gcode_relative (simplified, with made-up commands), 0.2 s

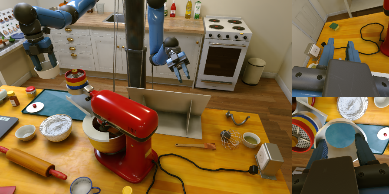R 735 -74 411, -2 9 -100, 38 -92 -9, 59. L 533 493 360, 80 49 -34, 26 -80 -54, 27. Base. Camera 1335 587 837, -76 -26 -60, -33 94 1

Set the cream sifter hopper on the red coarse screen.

T1 G91 G1 X-7.0 Y43.8 Z30.5 A-0.7 B-0.7 C0.2 S62.3
